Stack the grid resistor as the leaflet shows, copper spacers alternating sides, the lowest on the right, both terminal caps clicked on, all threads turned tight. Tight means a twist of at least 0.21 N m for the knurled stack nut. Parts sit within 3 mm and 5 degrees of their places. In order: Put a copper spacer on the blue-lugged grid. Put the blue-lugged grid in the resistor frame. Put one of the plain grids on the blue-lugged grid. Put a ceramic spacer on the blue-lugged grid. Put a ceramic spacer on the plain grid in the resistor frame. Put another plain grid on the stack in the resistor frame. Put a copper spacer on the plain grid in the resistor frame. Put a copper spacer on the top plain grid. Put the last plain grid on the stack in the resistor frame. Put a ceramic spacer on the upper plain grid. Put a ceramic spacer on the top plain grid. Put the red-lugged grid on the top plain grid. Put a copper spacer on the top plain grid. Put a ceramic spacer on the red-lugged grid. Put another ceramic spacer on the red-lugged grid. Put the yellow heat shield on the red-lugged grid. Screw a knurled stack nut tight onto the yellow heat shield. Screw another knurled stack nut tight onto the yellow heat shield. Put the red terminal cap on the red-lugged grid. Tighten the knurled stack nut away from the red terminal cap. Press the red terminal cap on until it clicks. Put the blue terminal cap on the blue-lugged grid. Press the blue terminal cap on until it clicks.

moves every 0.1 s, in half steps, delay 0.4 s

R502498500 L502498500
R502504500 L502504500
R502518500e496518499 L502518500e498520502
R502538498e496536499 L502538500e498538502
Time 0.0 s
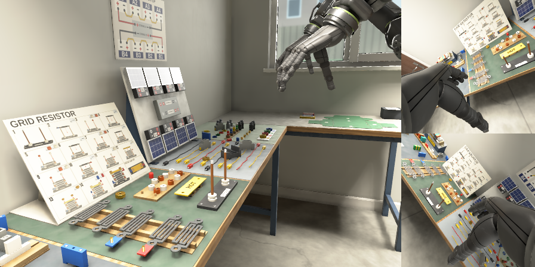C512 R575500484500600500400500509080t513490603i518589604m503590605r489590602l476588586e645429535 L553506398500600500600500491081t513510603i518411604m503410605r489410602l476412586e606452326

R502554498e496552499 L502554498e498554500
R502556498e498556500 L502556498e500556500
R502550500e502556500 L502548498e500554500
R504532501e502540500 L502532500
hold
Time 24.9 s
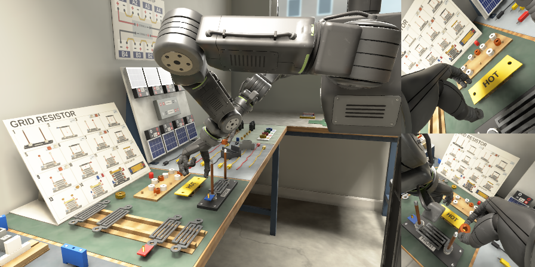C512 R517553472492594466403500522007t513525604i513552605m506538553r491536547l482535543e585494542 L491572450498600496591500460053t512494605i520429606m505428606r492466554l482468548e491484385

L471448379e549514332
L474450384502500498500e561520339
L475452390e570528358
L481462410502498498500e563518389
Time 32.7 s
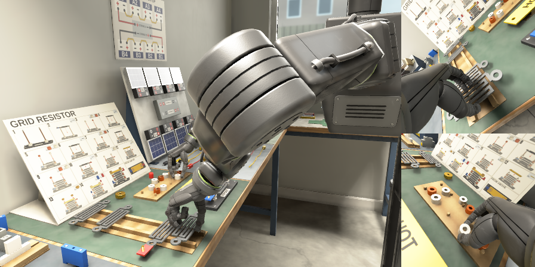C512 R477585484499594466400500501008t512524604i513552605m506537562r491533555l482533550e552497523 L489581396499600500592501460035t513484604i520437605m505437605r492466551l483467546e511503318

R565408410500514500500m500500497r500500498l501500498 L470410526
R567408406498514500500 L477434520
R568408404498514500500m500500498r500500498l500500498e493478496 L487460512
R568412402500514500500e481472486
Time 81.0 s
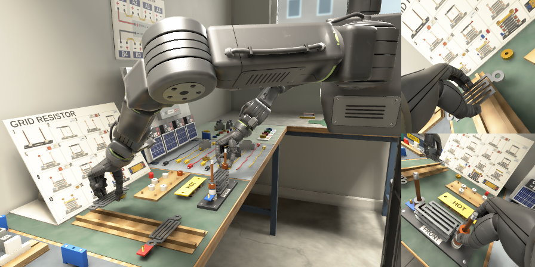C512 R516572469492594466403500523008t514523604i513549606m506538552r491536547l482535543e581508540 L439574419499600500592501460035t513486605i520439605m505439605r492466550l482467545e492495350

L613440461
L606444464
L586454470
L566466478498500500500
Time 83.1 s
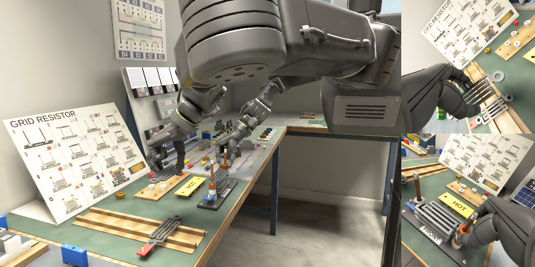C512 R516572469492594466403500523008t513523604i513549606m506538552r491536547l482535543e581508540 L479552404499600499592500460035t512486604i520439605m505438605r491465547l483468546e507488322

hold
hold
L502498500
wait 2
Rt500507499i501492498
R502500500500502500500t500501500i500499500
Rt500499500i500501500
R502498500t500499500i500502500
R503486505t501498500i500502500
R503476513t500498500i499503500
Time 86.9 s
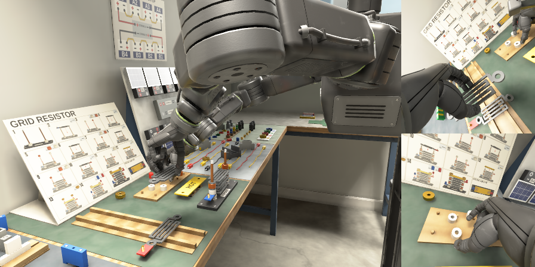C512 R469579464475594476430500571028t513511605i513568605m506536562r492534555l482533550e547517511 L479553404499600499592500460035t512486604i520439605m505438605r491465547l483468546e507488322

R495520495t500505500i500495500
R491530492502502498500t500505500i500495500
R491532492t500505500i500495500
R493528492t500504500i500495500
R497522495t500505500i500495500
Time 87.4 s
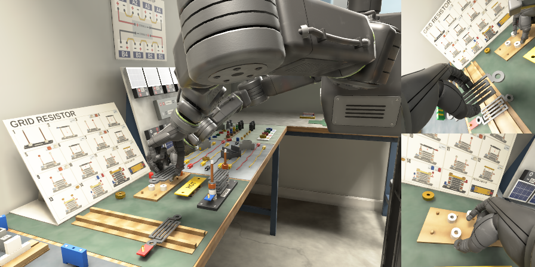C512 R469580464475594475430500571028t513511605i513567605m506536562r492534555l482533550e547517511 L479553404499600499592500460035t512486604i520439605m505438605r491465547l483468546e507488322

R498512498t500505500i500495500
Rt500505500i500495500
Rt500505500i500495500
Rt499505500i500495500
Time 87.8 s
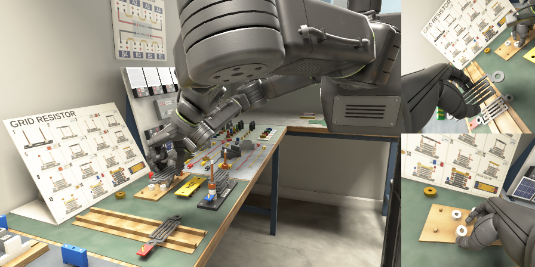C512 R467585463476594477431500572018t513517605i513560605m506536562r492534555l482533550e546520508 L479553404499600499592500460035t512486604i520439605m505438605r491465547l483468546e507488322

Rt499500500i500495500
R504496501t500503499i500498499
R504484501500498500500t501508498i501494498r500500499l501500499
R509468498500496500500t502514496i502490496m500500497r500500497l501500498
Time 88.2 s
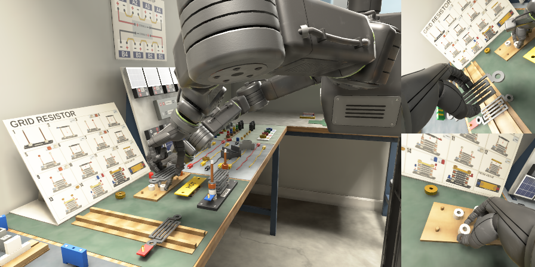C512 R467587463476594477431500572010t513523605i513554605m506536562r492534555l482533550e546521507 L479553404499600499592500460035t512486604i520439605m505438605r491465547l483468546e507488322

R525448489500490502500t501515496i502487496e504470528
R545434479500480502500l501500498e510462539
R566422469500472500500t501514496m500500497r500500498l501500498e516454549
R578414462500466500500r500500498e522454552
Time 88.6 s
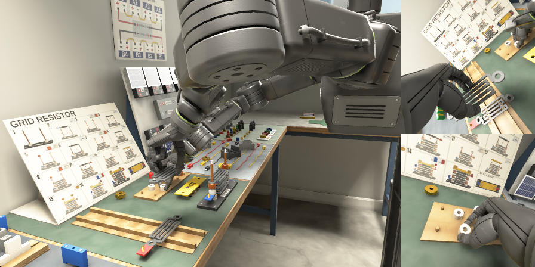C512 R467586463476594477431500572008t513523605i513552605m506537562r492534555l482533550e546521507 L479553404499600499592500460035t512486604i520439605m505438605r491465547l483468546e507488322

R585410457498462500500m500500497r500500498l500500498e522450550
R589408456498460500500e521450543
R589406456498460500500m500500498r500500498l500500498e520446539
R590410454500460498500e519446537
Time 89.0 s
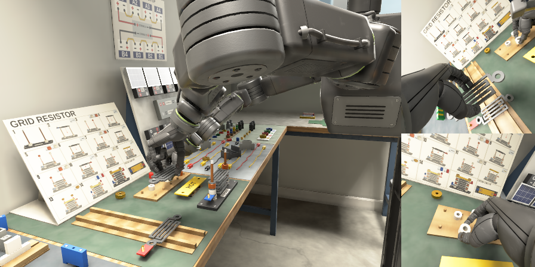C512 R473577460477594475424499566006t513525605i513552605m506537558r492534552l483533547e547516512 L479553404499600499592500460035t512486604i520439605m505438605r491465547l483468546e507488322

R592426454500460498500m500500498r500501498l500501498e516456528
R592448454500462498500e514468521
R580472460500468500500
R564490467498476500500m500501499r499501499l500501499
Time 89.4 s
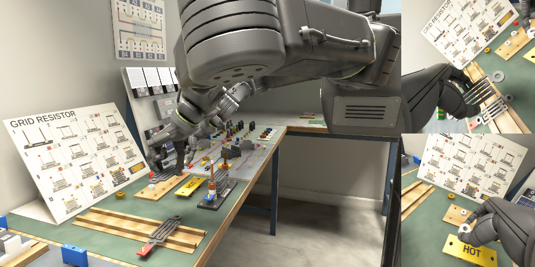C512 R486562452483594470412499548006t513525605i513552605m506537555r492534550l482533545e551508520 L479553404499600499592500460035t512486604i520439605m505438605r491465547l483468546e507488322

R541500480498484500500
hold
hold
hold
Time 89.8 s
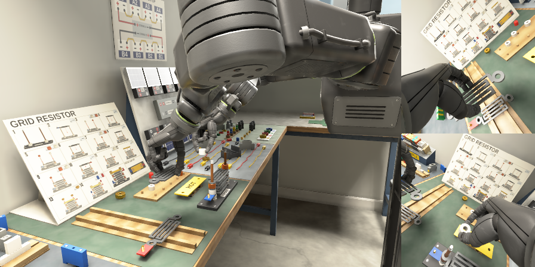C512 R499553446489594468405499531006t513525605i513552605m506537554r492534548l482534543e553502524 L479553404499600499592500460035t512486604i520439605m505438605r491465547l483468546e507488322

hold
R502504498
R501510496
R501514496
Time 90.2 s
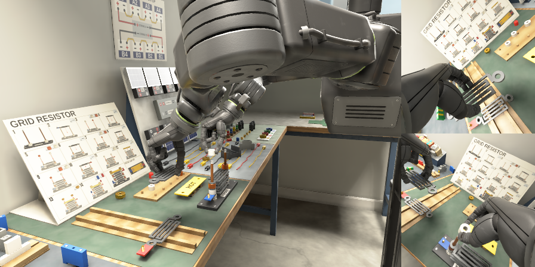C512 R505552442492594466403500522007t513525605i513552605m506538553r491535547l482535543e554503524 L479553404499600499592500460035t512486604i520439605m505438605r491465547l483468546e507488322

R501514496
R502516498
R502520498
R504532501
R504544501
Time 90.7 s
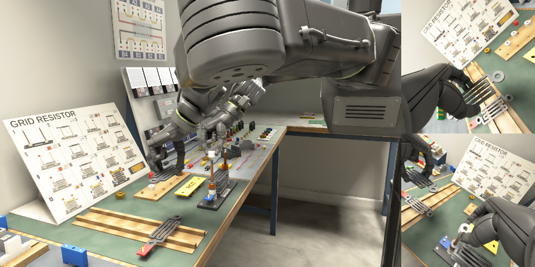C512 R505554442492594466403500523007t513525605i513552605m506538553r491535547l482535543e553504524 L479553404499600499592500460035t512486604i520439605m505438605r491465547l483468546e507488322

R502562500e504536493
R502574500e504540491
R502568500e503536488
R502554500
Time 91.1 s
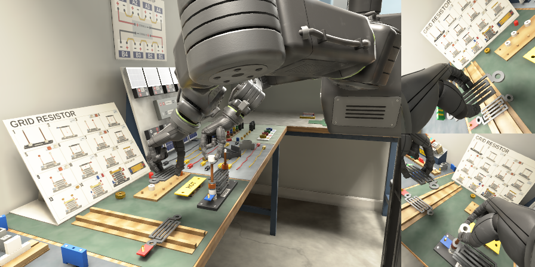C512 R505557441492594466403500522007t513525605i513552605m506538553r491535547l482535543e553506523 L479553404499600499592500460035t512486604i520439605m505438605r491465547l483468546e507488322

R502532500
R502516500
hold
hold
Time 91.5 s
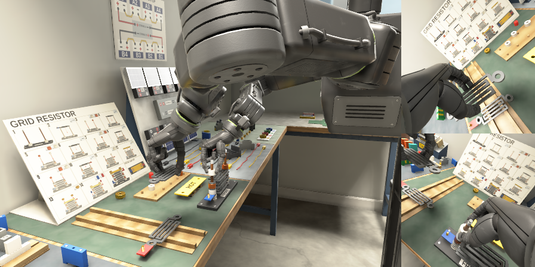C512 R505566441492594466403500522007t513525605i513552605m506538553r491535547l482535543e554512522 L479552404499600499592500460035t512486604i520439605m505438605r491465547l483468546e507488322

hold
R502500500500502500500t502510497i502490497r500501499
Rt501503499i501496499r500501500 L503498503
Rt500499500i500501500r500499500 L513498517
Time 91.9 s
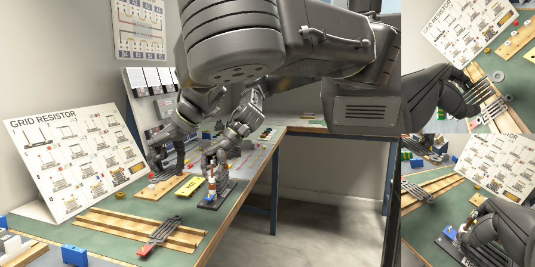C512 R505572441492594466403500522007t512525605i513552605m506538553r491535547l482535543e555515522 L479553404499600499592500460035t512486604i520439605m505438605r491465547l483468546e507488322

R502496502t500499500r500499500 L525498536500498500500e471490539
R503486507t500499500i500502500 L540498562e453486566
R502474517500498500500t500498500i500502500 L554498583e441486594
R494472536500496500500t500495500i500506500m500500501r500500501l500500501 L564498602e435490621
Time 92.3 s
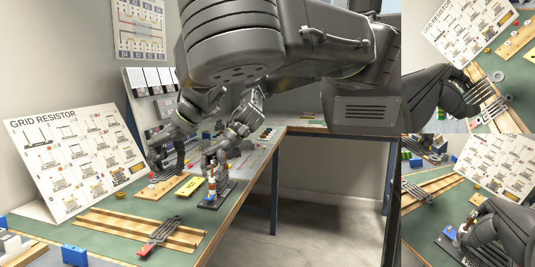C512 R505572441492594466403500523008t513524605i513553605m506538553r491536547l482535543e555515521 L479553404499600499592500460035t512486604i520439605m505438605r491465547l483468546e507488322

R483476560500494500500t500489500i500511500m500499505r500499503l500499503 L570500609e438470646
R469484585500492500500t500489500i500511500l500498505 L574500614e448450665
R456492607500490500500t500493500m499500505r500499505 L572500614502498500500e465432679
R444502617500488500500m499500505 L572502612e486426685
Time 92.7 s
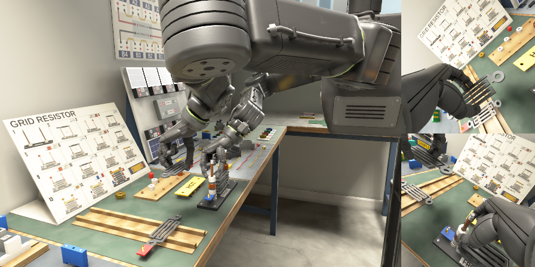C512 R505570443492594466403500523012t513522605i513555606m506538553r491535547l482535543e555514522 L485553414499600499592500461035t512486604i520439605m505438605r491465547l483468546e501486331

R434508617500486502500r500500503l501500501 L572502612e508424688
R421518608500486502500r500500503l501500501 L569504605500498500500e527430678
R413526600500488502500m500500501r500500502l501500501 L563504596e536454655
R407532590500488500500l500500501 L552502579e529482613
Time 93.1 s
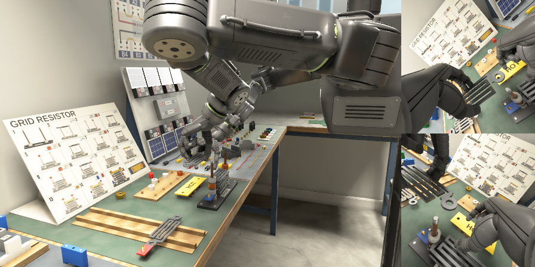C512 R500568456494594466402500518028t512512605i513567606m505537559r492533552l482533547e561508529 L496553433499600499592501462035t512486604i520439605m505438605r491465547l483468546e492480356

R402534583502488500500l500500501 L541502558e520498576
R401532579502488502500l500500501e436480453 L525500534
R404530575503490503500e445512453
R421522563503492505500
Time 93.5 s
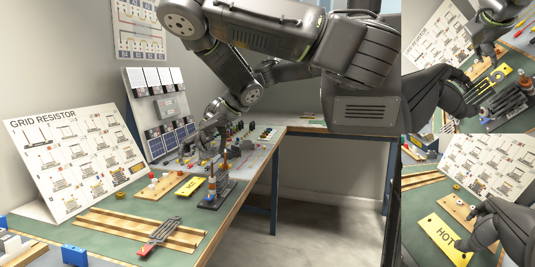C512 R489571472497594465401501511028t512511605i513567606m505537562r492533555l482532549e565502533 L506554448499600499593501463035t512486604i520439605m505438605r491465547l483468546e494468386

R441518545502494502500
R468512524
hold
hold
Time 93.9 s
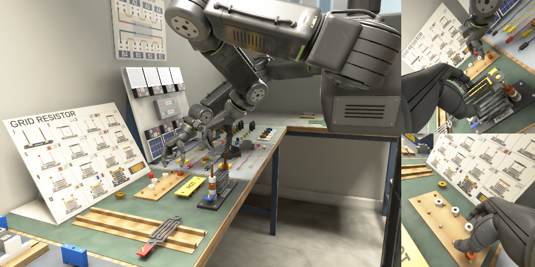C512 R471577488499594465400501503028t512511605i513567606m505537562r492533555l482532550e556498527 L511554456499600499593500463035t512486604i520439605m505438605r491465547l483468546e497468396

hold
hold
hold
hold
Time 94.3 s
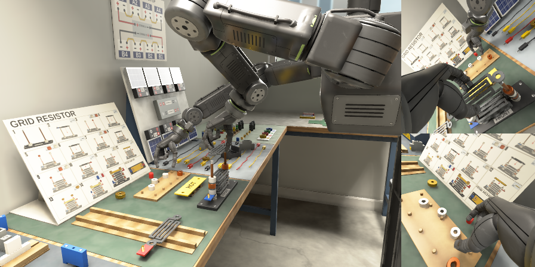C512 R465579493500594465400500501028t512511605i513567606m505537562r492533555l482532550e554505524 L511554456499600499593500463035t512486604i520439605m505438605r491465547l483468546e497468396

hold
R503498495 L501498496
hold
R503498495
L500500498
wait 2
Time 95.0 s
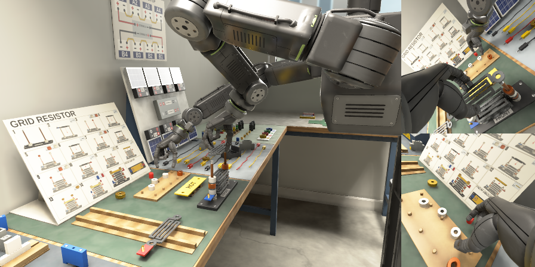C512 R465579492500594465400500501028t512511605i513567606m505537562r492533555l482532550e554505524 L511554456499600499593500463035t512486604i520439605m505438605r491465547l483468546e497468396

L501502496500500498500
L499506494502502498500
L500508492
L501512494
L501516496
L502522498
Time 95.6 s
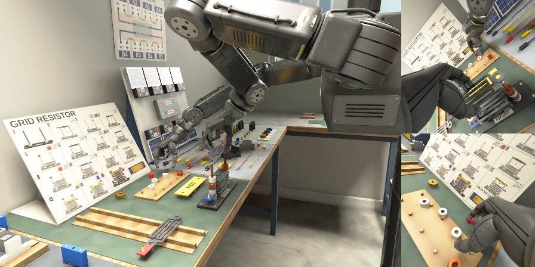C512 R466579492500594465400500501028t512511605i513567606m505537562r492533555l482532550e554505524 L511554456499600499593500463035t512486604i520439605m505438605r491465547l483468546e497468396

L502528498
L502536498
L502546498
L500556498
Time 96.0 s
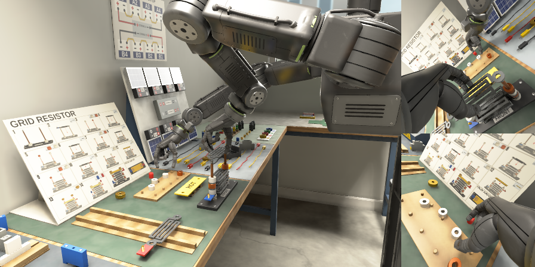C512 R466579492500594465400500501028t512511605i513567606m505537562r492533555l482532550e554505524 L511556455500600500593500462035t512486604i520439605m505438605r491465547l483468546e496470395

L500552498e497538514
L500540498e499528512
L503524497
hold
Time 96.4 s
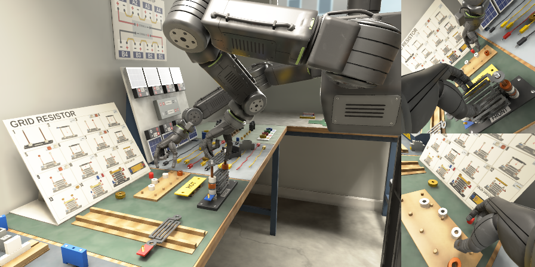C512 R466579492500594465400500501028t512511605i513567606m505537562r492533555l482532550e554505524 L511561455500600500593500462035t512486604i520439605m505438605r491465547l483468546e496474397

hold
hold
hold
R502510492t500505500i500495500 Lt501487498i499506499m500506498
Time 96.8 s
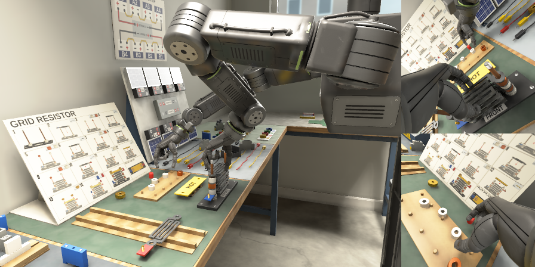C512 R466579492500594465400500501028t512511605i513567606m505537562r492533555l482532550e554505524 L511569455500600500593500462035t512486604i520439605m505438605r491465547l483468546e495480399

R501522488 Lt499500500i500501500m500501500
R501530484t500505500i500495500 Lt500501500i500499500m500499500
R501532484t500505500i500494500 L500498498t500501500i500498500m500498500
R503528486t500505500 L500486498t500501500i500498500m500498500
R503520488t500505500i500494500 L494472499t500502500i500497500m500497500
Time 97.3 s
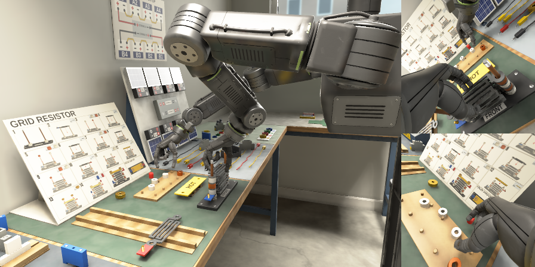C512 R466580492500594465400500501027t513512605i513566606m505537562r492533555l482532550e554505524 L511570455500600500593500462035t512486604i520439605m505438605r491465547l483468546e495480399

R502512492t500505500i500494500 L474462496t501507500i500492500m500492500r500500502l500500501
Rt500505500i500494500 L448462493t501505500r500501503
Rt500505500i500494500 L417466486r500501506l500500501e489464438
Rt500506500i500494500 L395474475l500500501e489472430
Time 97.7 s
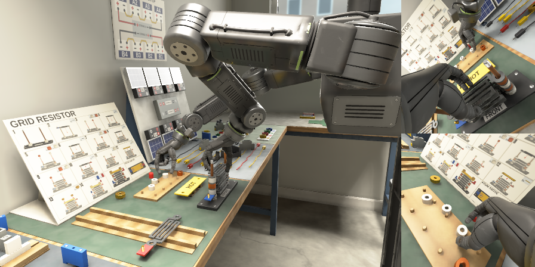C512 R465585490500594465400500501017t513518605i513559606m505537562r492533555l482532550e553509522 L511570455500600500593500462040t512488604i520436605m505436605r491465547l483468546e495480399

Rt500504499i500495499 L394488450l500500501e481494406
R503496497t500509497i501491496m500500499r500501499l500501499 L408504423r500500502l501500501e475528378
R505484497t501514495i502486494m500500497r500500497l501500498e498482502 L432522397l501500501e476556356
R510468494t501515495l501500498e498466508 L452534381500502500500r500500502l501500501e487574344
